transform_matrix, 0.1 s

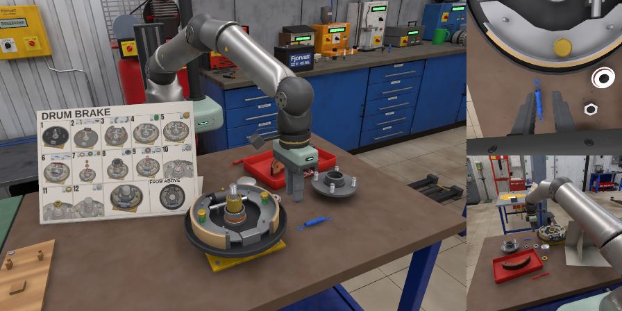R 735 159 95, 6 0 -100, -100 -1 -6, 20. Camera 1232 -169 487, -84 31 -44, 37 93 -6
matrix: 0.006 -0.998 0.055 0.735 -1.000 -0.006 0.002 0.159 -0.002 -0.055 -0.998 0.095; gripper: 0.020

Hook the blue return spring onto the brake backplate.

matrix: 0.005 -0.996 0.087 0.747 -1.000 -0.004 0.002 0.192 -0.001 -0.087 -0.996 0.067
